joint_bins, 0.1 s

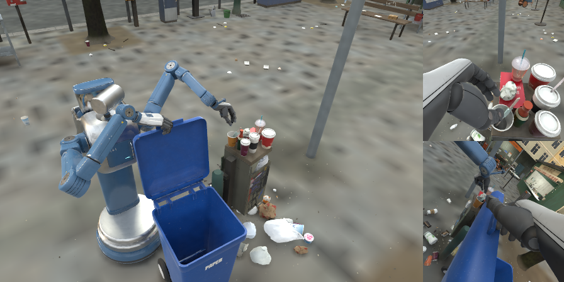R joints 100 13 -52 115 97 -77 26, 404 191 1350, 3 19 -98, 11 97 19, 0, tips 91 135 113, 33 103 142, 7 107 152, -18 99 145, -44 88 125. L joints 48 135 -48 127 74 -77 139, 358 798 1192, 48 19 -86, 47 -88 7, 29, tips 21 -41 176, 33 -92 178, 9 -92 178, -14 -57 94, -30 -55 85. Torso joints 331. Camera 1695 -357 2369, -64 47 -61, 57 82 2

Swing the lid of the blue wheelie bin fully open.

128 126 129 132 130 131 128 0 128 128 128 128 128 128 128 128 128 128 128 128 128 128 128 128 128 128 128 128 128 128 56 128 128 128 128 128 128 128 128 128 128 128 128 128 128 128 127
